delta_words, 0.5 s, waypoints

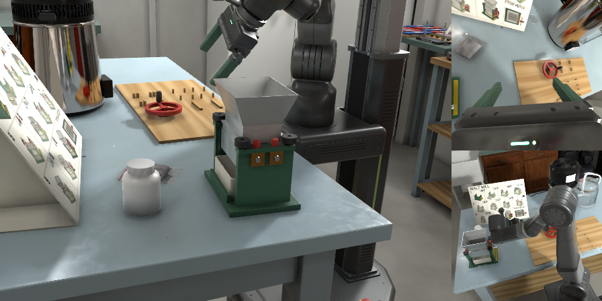R -26 231 1121, -57 78 26, -22 -45 86, 110. Base. Camera 1256, 1 36 93, 100 -3 0

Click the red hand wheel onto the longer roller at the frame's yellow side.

R left 66 down 33 away 99 tipnear 11 cw 39 tipleft 10 B500500500
